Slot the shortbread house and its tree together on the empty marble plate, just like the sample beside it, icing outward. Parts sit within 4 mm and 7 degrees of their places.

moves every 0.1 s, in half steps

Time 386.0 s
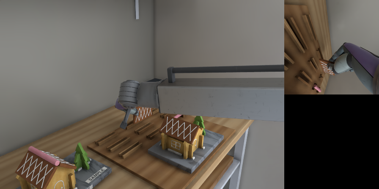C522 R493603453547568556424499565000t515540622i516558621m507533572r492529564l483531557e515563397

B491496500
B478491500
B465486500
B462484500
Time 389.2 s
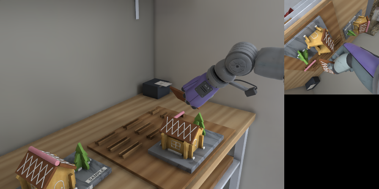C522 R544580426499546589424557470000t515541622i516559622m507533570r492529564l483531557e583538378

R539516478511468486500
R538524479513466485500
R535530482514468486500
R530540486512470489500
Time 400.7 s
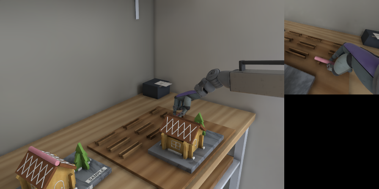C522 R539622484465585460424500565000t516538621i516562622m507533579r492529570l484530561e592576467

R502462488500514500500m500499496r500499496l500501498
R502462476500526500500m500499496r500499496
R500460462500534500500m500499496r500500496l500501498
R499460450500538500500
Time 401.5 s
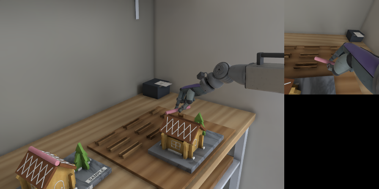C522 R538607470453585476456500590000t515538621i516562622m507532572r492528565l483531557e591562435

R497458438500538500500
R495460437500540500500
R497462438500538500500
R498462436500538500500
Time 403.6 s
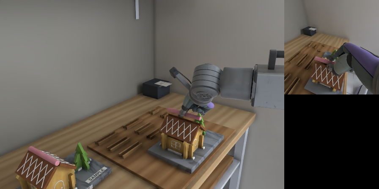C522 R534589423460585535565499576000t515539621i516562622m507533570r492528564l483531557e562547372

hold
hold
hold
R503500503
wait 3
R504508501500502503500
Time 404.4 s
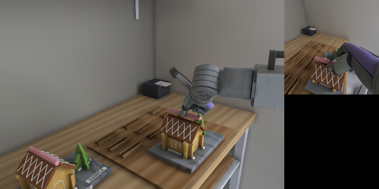C522 R534589424460585535565499576000t515539621i516562622m507533570r492528564l483531557e562548372

R504518501501502506500
R503520503t502509498i501490498
R503516503
R503510500
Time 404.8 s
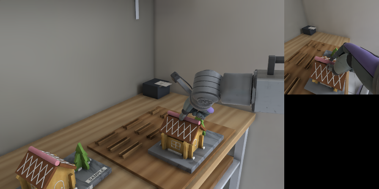C522 R534593424458584535565501576000t516538622i516562622m507533570r492528564l483531557e562551372

Rt502508497i501493499l501500500
Rt501508497i500496499r499501499l501500501
Rt501509497i501494499
Rt501511496i501493498
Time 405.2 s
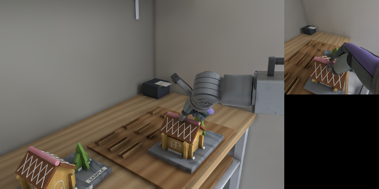C522 R534594424458584535565501576000t516537622i516561622m507533570r492529565l483531557e562551372

Rt501505498i501496499r500500499l501500500
R502502501t500499500i500499500l500500499
Ri499500500
R503498503t500499500
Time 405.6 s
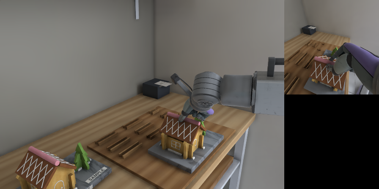C522 R534594424458584535565501576000t516536622i516563622m507533570r492529564l483531556e562552372

R502496501t500499500i500501500l500500501
R503494500t500499500
R503482500t500495500i499505501m500500501r500500501
R503464500t499491500i499508501m500502505r500499505l500500502
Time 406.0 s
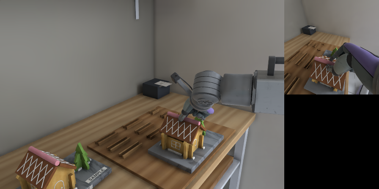C522 R535593424458584535566501576000t516534622i516564622m507533570r492529564l482531557e562550372

R506442499t499488500i499510501m500501510r499501510l500501507
R508420496t499488500i500511500m500500509l500501507
R515412491t500488500i500511500m500502509r499502507l500501510
R521418484t500488500i500511500r500502505l500501508
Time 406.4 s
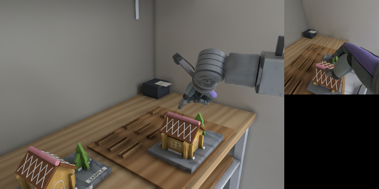C522 R536578423458584535565501576020t515521622i515577623m507534581r491530574l482532564e564538371

R522436482t500488500i500511499m499503504r500501503l500500502
R519454487t500488500i500511499m499501503r500501502l500501502
R511474493i500507499l500500502
R507488498i500503500
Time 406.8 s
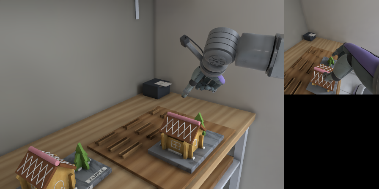C522 R539568420458584535565501576041t515507622i515590622m506536585r491531578l482532569e567530369

Rm500500501l500500502
hold
hold
hold
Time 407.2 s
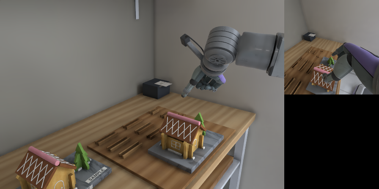C522 R539568420458584535565501576043t515505622i515590622m506536586r491531579l482532570e567530369

hold
hold
hold
hold
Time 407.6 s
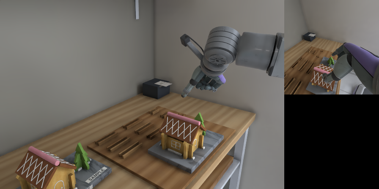C522 R539568420458584535565501576043t515505622i515590622m506536586r491531579l482532570e567530368

done
